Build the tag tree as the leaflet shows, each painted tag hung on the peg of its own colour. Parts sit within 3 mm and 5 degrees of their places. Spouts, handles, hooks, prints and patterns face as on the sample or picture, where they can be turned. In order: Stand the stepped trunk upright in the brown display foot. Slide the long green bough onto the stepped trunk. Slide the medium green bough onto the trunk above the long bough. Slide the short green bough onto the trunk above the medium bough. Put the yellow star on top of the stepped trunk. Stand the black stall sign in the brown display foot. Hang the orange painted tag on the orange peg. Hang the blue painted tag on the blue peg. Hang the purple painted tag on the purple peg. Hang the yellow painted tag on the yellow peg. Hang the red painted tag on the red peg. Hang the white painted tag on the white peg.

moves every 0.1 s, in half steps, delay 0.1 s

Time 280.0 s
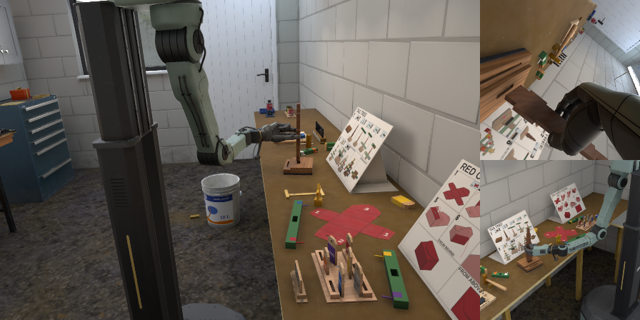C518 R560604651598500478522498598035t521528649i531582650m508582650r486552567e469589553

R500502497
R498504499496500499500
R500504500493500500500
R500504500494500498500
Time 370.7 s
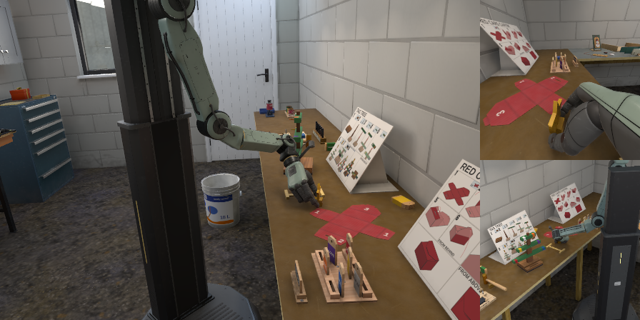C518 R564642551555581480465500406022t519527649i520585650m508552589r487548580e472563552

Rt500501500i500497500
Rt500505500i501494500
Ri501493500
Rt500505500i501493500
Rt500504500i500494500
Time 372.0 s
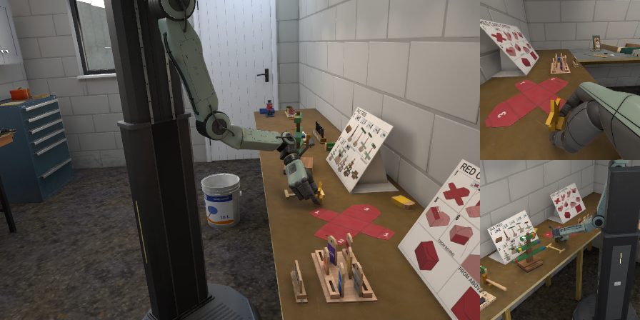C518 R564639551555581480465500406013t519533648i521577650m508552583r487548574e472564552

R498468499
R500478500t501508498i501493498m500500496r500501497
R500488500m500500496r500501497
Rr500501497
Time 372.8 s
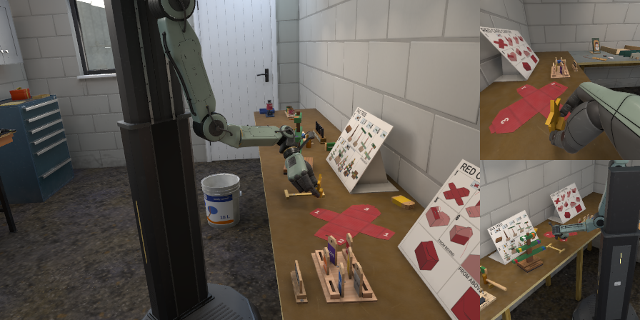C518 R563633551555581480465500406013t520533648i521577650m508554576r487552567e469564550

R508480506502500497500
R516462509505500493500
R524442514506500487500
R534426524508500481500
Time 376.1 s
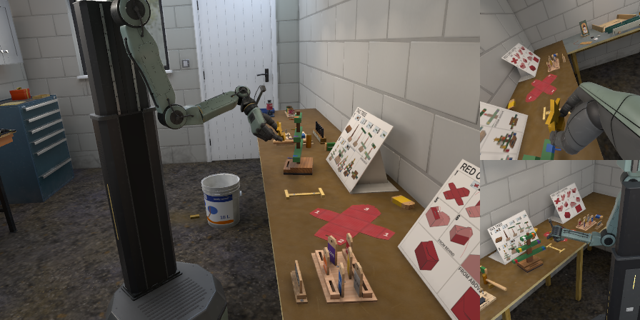C518 R536594615578563494471527408013t520533648i521576650m508554576r487552567e427563602

hold
hold
hold
hold
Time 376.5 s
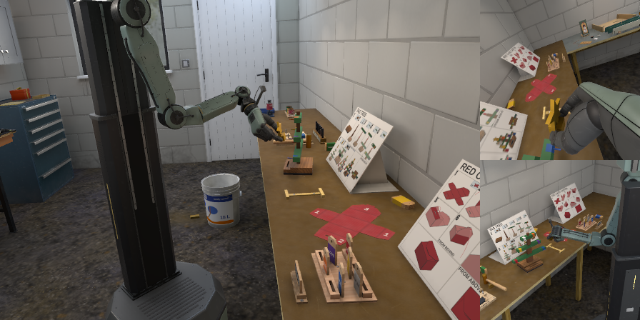C518 R537595614578563494471527408013t520533648i521576650m508554576r487552567e426563603

R501490506499500502500
R506478509498498503500
R515460518495498504500
R522446528493498507500
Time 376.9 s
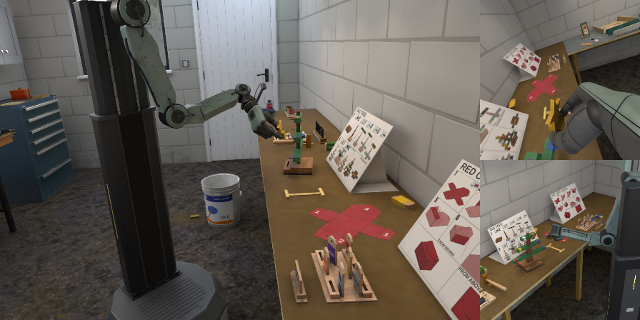C518 R537591616577564494471525408013t520533648i521576650m508554576r487552567e428563604

R531430543491496509500
R537424555489494509500
R546426564486494512500
R552434568486494512500
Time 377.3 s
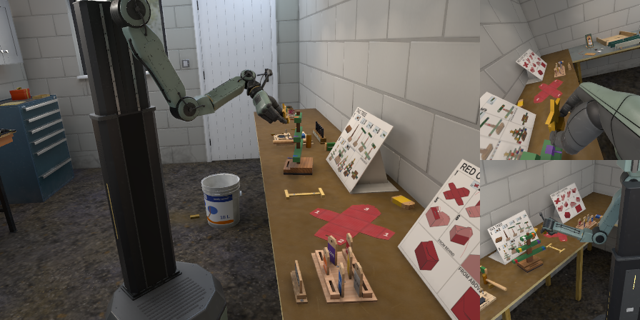C518 R544576626573568491473516405013t520533648i521576650m508554576r487552567e438558612

R555448575486494512500
R555462578486494512500
R549480573489494512500
R541498560491494509500t501509498i501492498
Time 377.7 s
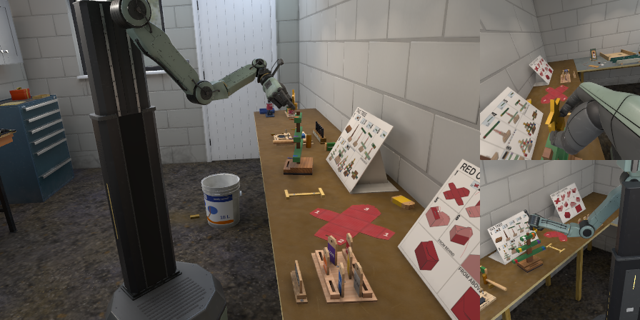C518 R556566643566574486476503403013t520533648i521576650m508554576r487552567e454545628

R527512538495496504500t501511498i501490497
R513516519499498502500t501513498i501488497
R504510505t501515497i502486496
Rt501513497i502488497
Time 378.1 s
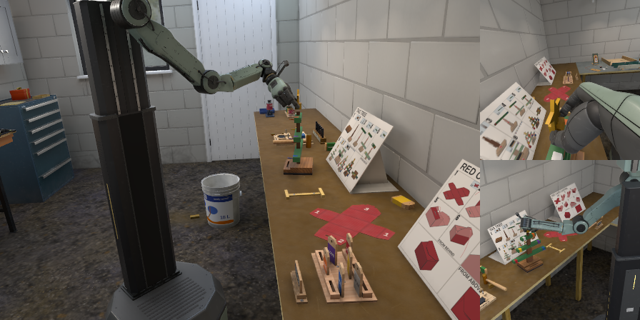C518 R561569650564576484478498402013t520534648i521576650m508554576r487552567e461535636

Rt501506498i501493498m500500499
hold
R500502500
R500506500t501507499
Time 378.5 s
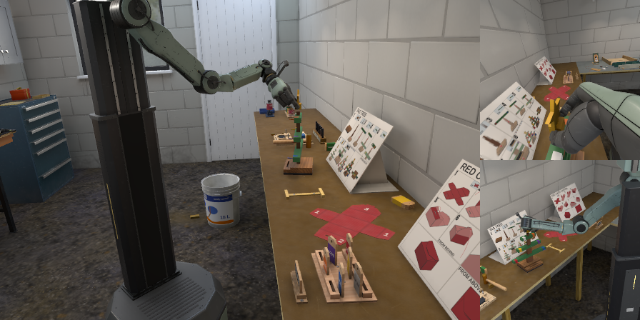C518 R561569650564576485478499402013t520533648i521576650m508554575r487552567e461535635

R498510499
R498514499498498499500
R500516500
R500516500
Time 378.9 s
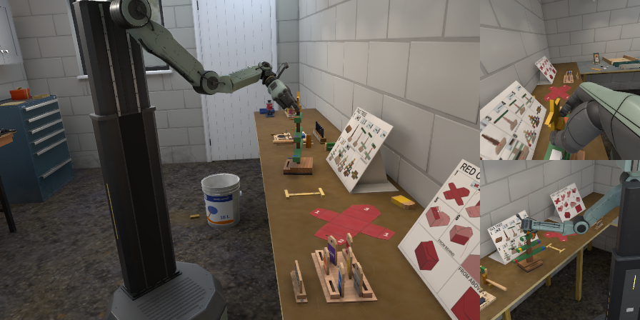C518 R561571650564575485479498402013t520533648i521576650m508554575r487552567e461536635

R500514500
R500514500
R500512500
R500510500
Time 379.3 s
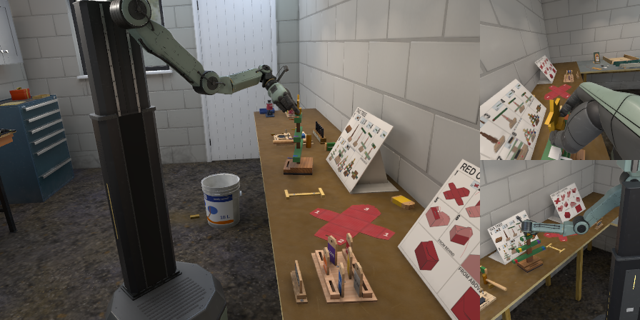C518 R561575650564575485479498402013t520533648i521577650m508554575r487552567e461536635

R500510500
hold
hold
Rt500506499i501494499m500500501
Rt500502500i500498500m500500501
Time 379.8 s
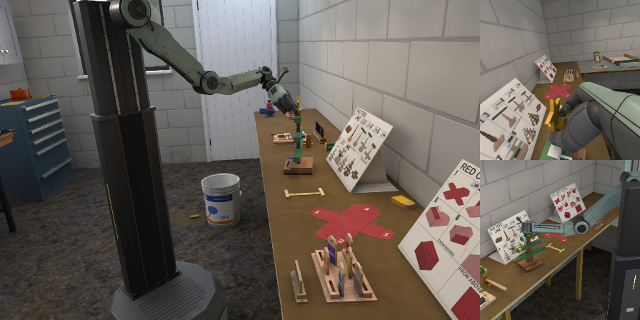C518 R561576650564575485479498402014t520533648i521577650m508554575r487552567e461536635

Rt500499500i500501500m500500499
Rm500500499
Rt500499500i500501500
Rt500499500i500501500
Rt499496500i499503500
Rt499492500i499508500m500499505r500498504
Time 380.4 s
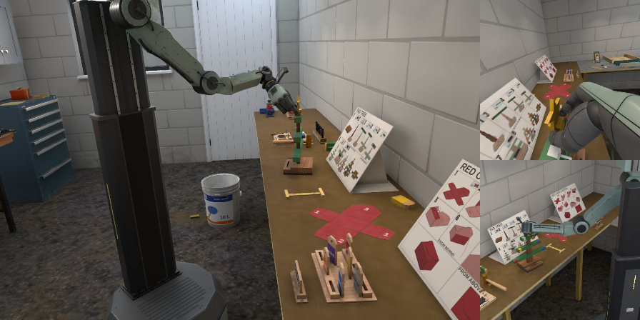C518 R561576650564575485479498402015t521532648i521579650m508554575r487552567e461536635

Rt499490500m500499507r500497507
Rt499491500m500499507r500497509
Rt499493500m500500507r500498507
Rt498496500i500501500m500500507r500499505
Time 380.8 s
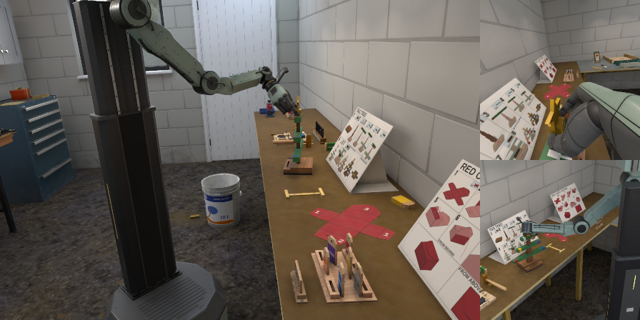C518 R561576650564575485479499402027t520524648i520586650m508553581r487549574e461536635

R497500500m500500506r500500503
R492494501t499500500m500500505r500500503
R485484504t499503500i500498500m500500502r500500501
R471470506t501508500i501493499m500500499r500500499
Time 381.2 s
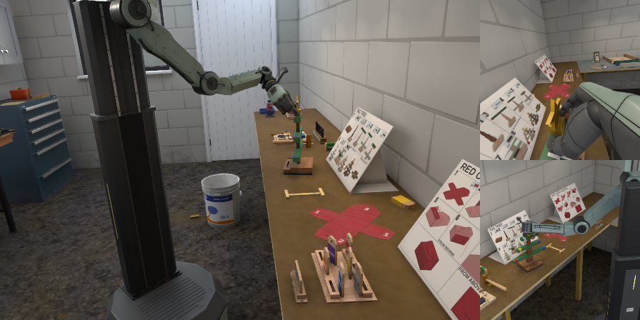C518 R560576650564575485479499402030t519521648i520587650m508552588r487548579e460536635

R458464504t501514499i501487498m500500496r500500496
R456470479501500498500t500501500i499502500m500500501r500500501
R461480448501498498500i499506501r500500502
R465490424500496500500
